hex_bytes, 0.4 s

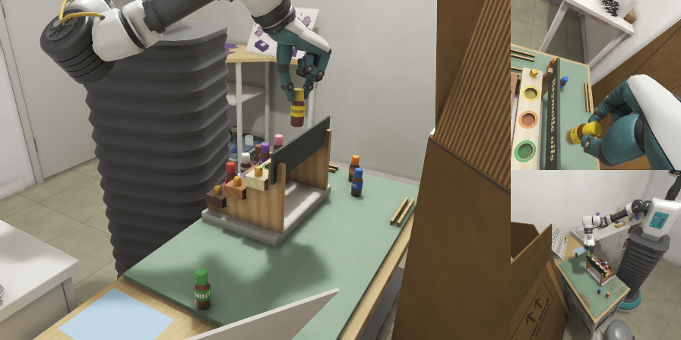R 79 214 766, 0 100 0, 87 0 49, 7, tips 15 31 124, 16 60 125, 7 45 63, -10 42 56, -22 42 51. Base. Camera 513, 0 43 90, 100 0 0

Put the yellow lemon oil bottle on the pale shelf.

B36AA09188067F6484FFF800800800800800800800800800800800800800800800800800800
